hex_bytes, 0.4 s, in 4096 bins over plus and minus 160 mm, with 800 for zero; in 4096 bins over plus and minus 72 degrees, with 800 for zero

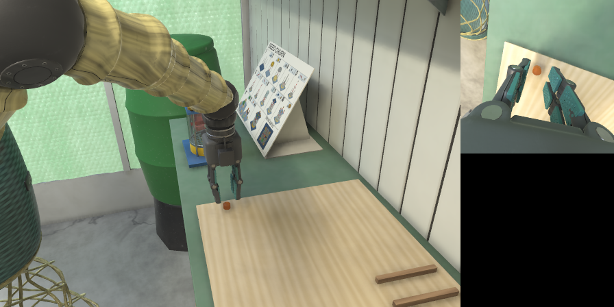R -42 494 738, 0 100 0, 97 0 23, 35. Base. Camera 555, -3 47 88, 100 6 0

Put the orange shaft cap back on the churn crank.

8007F8817800800800B07800800800
